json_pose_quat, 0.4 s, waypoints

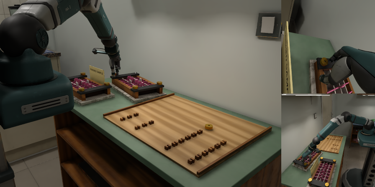R 641 448 903, 0 0 -100, 80 59 0, 25, tips 15 21 124, 14 78 126, 6 44 74. Base. Camera -124 -663 1254, 61 72 -33, 76 -65 -1
{"arm": {"position": [0.641, 0.448, 0.903], "rotation": [0.001, 0.451, 0.893, 0.002], "gripper": 0.025, "thumb": [0.015, 0.021, 0.124], "index": [0.014, 0.078, 0.126], "middle": [0.006, 0.044, 0.074]}, "base": [0.000, 0.000, 0.000]}

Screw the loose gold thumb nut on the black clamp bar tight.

{"arm": {"position": [0.619, 0.453, 0.903], "rotation": [0.000, 0.440, 0.898, -0.001], "gripper": 0.022, "index": [0.015, 0.072, 0.125]}, "base": [0.000, 0.000, -0.001]}
